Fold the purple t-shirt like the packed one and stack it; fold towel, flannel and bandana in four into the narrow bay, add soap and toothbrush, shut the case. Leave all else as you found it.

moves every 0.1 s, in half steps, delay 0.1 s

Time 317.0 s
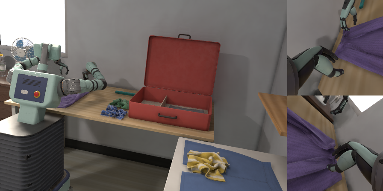C518 R381670839503599516441489580030t513518605i518561606m503561606e428651753 L328660846500600501422500438033t513483605i518438606m503438605e251639793

R496468427485484503500 L487492450497528500500
R496468427485484503500t500499500i500501500m500501500 L488492449497528500500
R497468428485486503500 L488490449497528500500
R499474445489490501500 L491492461497522500500
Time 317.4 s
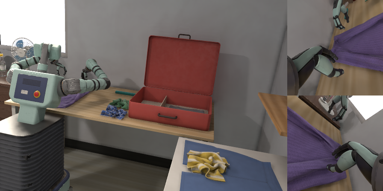C518 R380664823501600506432496573032t513517604i518562606m503561606e436647748 L326659835500600501410500456033t513483605i518438606m503438605e245639790

R500486472493494499500
L499496494500502500500
hold
hold
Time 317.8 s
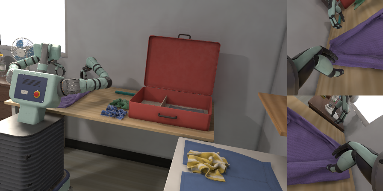C518 R380661816501600501429500570033t513517604i518562606m503562606e438645746 L324658831500600500406500465033t513483605i518438606m503438605e243640789

L500496497 B497500500
B488500500
B476500501
B463500501
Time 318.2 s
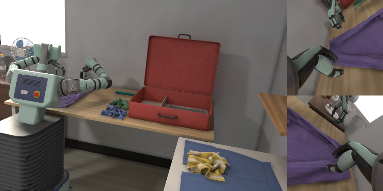C518 R380662815500600500429501570033t513517604i518562606m503562606e438644744 L324659829499600500406499465033t513483605i518438606m503438605e242639787

R496490489 B453500502
B445500502
B440499502
B439499502
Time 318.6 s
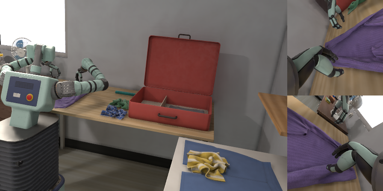C518 R374661795501600500428500570033t513517604i518562606m503562606e432644726 L318658809500600500407500464033t513483605i518438606m503438605e236639768

B440500502
B444500502
B451500501
B461500501
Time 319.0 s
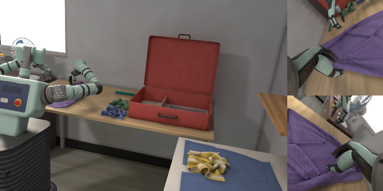C518 R366661769501600500428500569033t513517604i518562606m503562606e425645701 L310658783500600500407500464033t513483605i518438606m503438605e229640742

B472500501
B485500501
hold
hold
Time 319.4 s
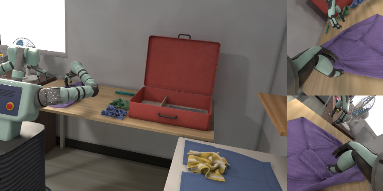C518 R362661757501600500428500569033t513517604i518562606m503562606e421645689 L306658771500600500407500463033t513483605i518438606m503438605e226640729

hold
hold
hold
hold
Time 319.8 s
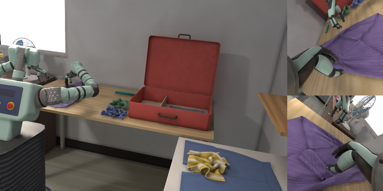C518 R363661758500600500428500569033t513517604i518562606m503562606e422644689 L307659772500600500407500463033t513483605i518438606m503438605e226640729

hold
hold
hold
hold
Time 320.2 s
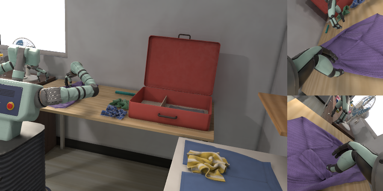C518 R363661758500600500428500569033t513517604i518562606m503562606e422645689 L307658772500600500407500463033t513483605i518438606m503438605e226640729

R501516498500504500500
R504538501500508500500t500501500i500499499m500499499
R506546502500508500500
R506546502502508501500i500498500
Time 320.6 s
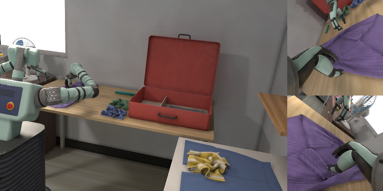C518 R363665758500600500430500571032t513517604i518562606m503562606e422647688 L306658771500600500407500463033t513483605i518438606m503438605e226639729

R504544501502510501500i500499500
R503542500500508500500
R503532500500504500500
R501524498500502500500
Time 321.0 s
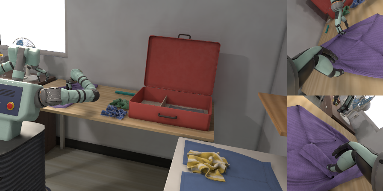C518 R364676759500600500434500576030t513518604i518560605m503561605e423653686 L307658771500600500407500463033t513483605i518438606m503438605e226639729

R498518499
R498518499
R500518497
R500518497
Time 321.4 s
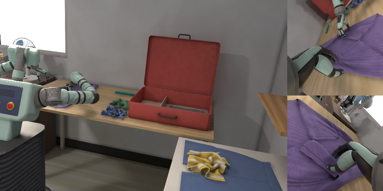C518 R364681759500600500435500576030t513518604i518560605m503561605e423656686 L307658771500600500407500463033t513483605i518438606m503438605e226639729

R500518497
R500516497
R501508498
hold
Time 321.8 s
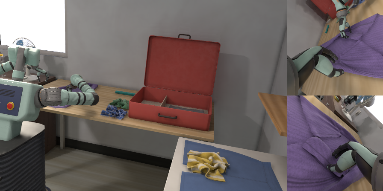C518 R364686759500600500435500576030t513518604i518560605m503561605e423659685 L307658771500600500407500463033t513483605i518438606m503438605e226639729

Ri500501500
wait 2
R500498497
R500500497t500501500
Rm500499501
R500500497
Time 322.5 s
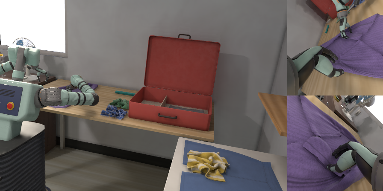C518 R364687759500600500435500576031t513518604i518561605m503561605e423659685 L307658771500600500407500463033t513483605i518438606m503438605e226639729

Ri499500501
hold
R500502500m501500500
hold
R500500497
hold
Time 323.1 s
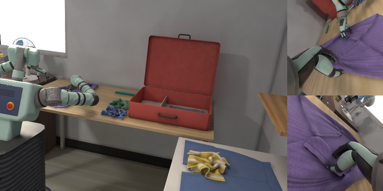C518 R364687759500600500435500576030t513518605i517560606m504560605e423659685 L307658771500600500407500463033t513483605i518438606m503438605e226640729

Ri501501500m500501500
hold
Ri501501499m499501500
hold
Rt500503500i500498500m499498500
Rt501507499i500495500
Rt501515496i499490498m500495499
Rt502521494i499486496m501493498
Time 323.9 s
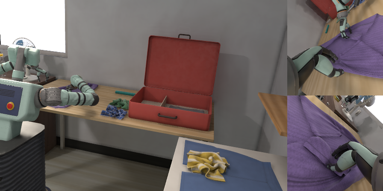C518 R364687759500600500435500576025t513521604i518558605m503559605e423659685 L307658771500600500407500463033t513483605i518438606m503438605e226640729

R501502498i499488496
Ri500493498m500496499
R500498497t500503500i500497500m500498500
Rt499499501i500499501m500499501
R500500497t499497502i500500501
Rt499496502
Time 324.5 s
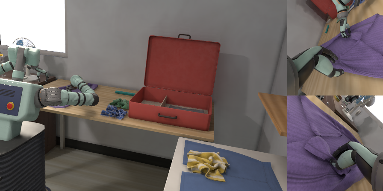C518 R364687759500600500435500576005t514533602i517549604m504552604e423660685 L307658771500600500407500463033t513483605i518438606m503438605e226639729

hold
R501502498t500496501i501501501m500500501
Rt499494502i501503501
Rt499493502
Rt499497502i500501501m500499501
R500500497t500502500i500499500m500499500
Rt501512496i499493498m500496499
Rt502520491i499487495m500493497
Rt502520491m500493497
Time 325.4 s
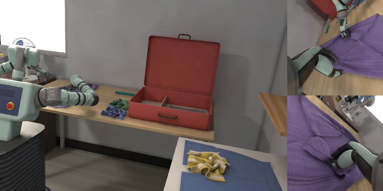C518 R364687759500600500435500576005t513532604i517548604m504551605e423660685 L307658771500600500407500463033t513483605i518438606m503438605e226640729

Rt503522489i500486494m500492497
Ri500485493
R501502498t503523488i499484493
Rm500492496
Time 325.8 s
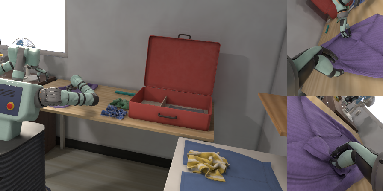C518 R364687759500600500435500576001t515534603i522546604m503549604e423660685 L307658771500600500407500463033t513483605i518438606m503438605e226640729

R500500497t502524488m501491496
hold
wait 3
R508488496
R515474497
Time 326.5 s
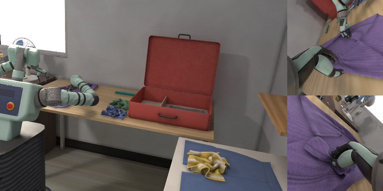C518 R364687759500600500435500576000t515535603i522546604m504549605e423660685 L307658771500600500407500463033t513483605i518438606m503438605e226640729

R517466498i495485493
R517464498t502524487
R518466497
R515466497i499483492
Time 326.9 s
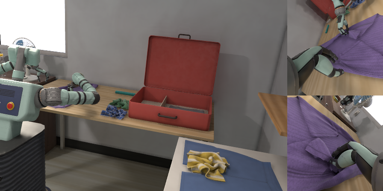C518 R368681759500600500435500576000t513535603i517547605m505549604e425656684 L307658771500600500407500463033t513483605i518438606m503438605e226639729

R515466497
R517464498
R516460500m499491496
R512458502
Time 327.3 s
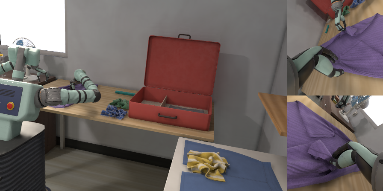C518 R371674759500600500435500576000t513535603i518547605m505549604e426652684 L307658771500600500407500463033t513483605i518438606m503438605e226639729

R510456500
R510454500t503525487
R512456502
R510456503
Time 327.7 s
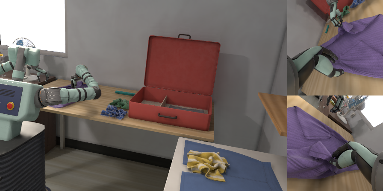C518 R374665760500600500435500576000t513535603i518547605m503548604e426646684 L307658771500600500407500463033t513483605i518438606m503438605e226639729

R509454502
R509458502
R506472499
hold
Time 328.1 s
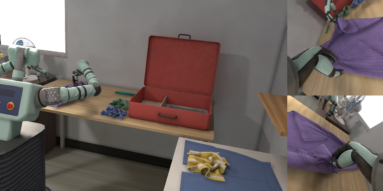C518 R376656761500600500435500576000t513535603i518547605m503548604e426641685 L307658771500600500407500463033t513483605i518438606m503438605e226639729

hold
hold
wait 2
R489508501
R478518505
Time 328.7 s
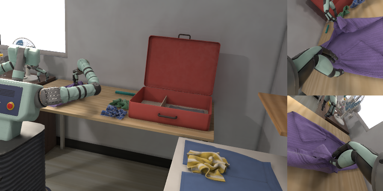C518 R376655761500600500435500576000t513535603i518547605m503548604e426640686 L307658771500600500407500463033t513483605i518438606m503438605e226639729

R472522505
R472522505
R472522505
R474522507
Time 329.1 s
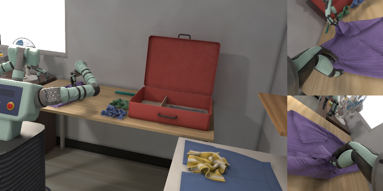C518 R371660762500600500435500576000t513535603i518547605m503548604e423643688 L307658771500600500407500463033t513483605i518438606m503438605e226639729

R474522507
R473522504
R473520504
R474520507
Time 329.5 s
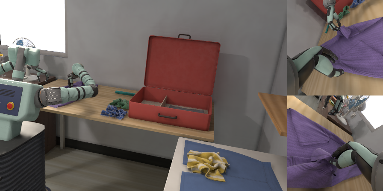C518 R365666764500600500435500576000t513535603i518547605m503548604e420646690 L307658771500600500407500463033t513483605i518438606m503438605e226639729

R475520505
R475520505
R475520505
R476520504
